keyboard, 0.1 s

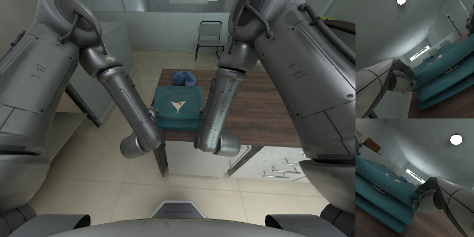R 129 465 402, -5 82 57, -4 -57 82, 3, tips 20 59 131, 25 79 135, 7 79 135, -11 74 132. L -114 467 397, 4 82 56, -2 56 -82, 0, tips 21 -63 129, 24 -81 136, 6 -78 134, -11 -75 131. Base. Head 0 49. Camera 1377, 0 75 66, 100 0 0

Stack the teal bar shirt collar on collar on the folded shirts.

R> x3 L> x1
